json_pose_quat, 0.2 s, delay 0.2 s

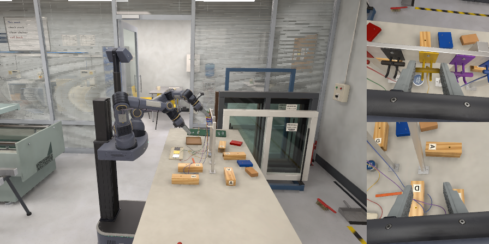R 525 -237 1126, 65 9 -75, 14 -99 0, 49. L 658 66 1173, 72 1 -70, 2 -100 1, 39. Base. Camera 585 -1816 1637, -6 96 -27, 100 6 1
{"right": {"position": [0.525, -0.237, 1.126], "rotation": [0.024, -0.934, -0.069, -0.351], "gripper": 0.049}, "left": {"position": [0.658, 0.066, 1.173], "rotation": [0.001, -0.921, -0.011, -0.390], "gripper": 0.039}, "base": [0.000, 0.000, 0.000]}

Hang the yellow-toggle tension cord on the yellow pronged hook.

{"right": {"position": [0.525, -0.236, 1.126]}, "left": {"position": [0.662, 0.066, 1.166], "rotation": [0.001, -0.920, -0.012, -0.391], "gripper": 0.000}}
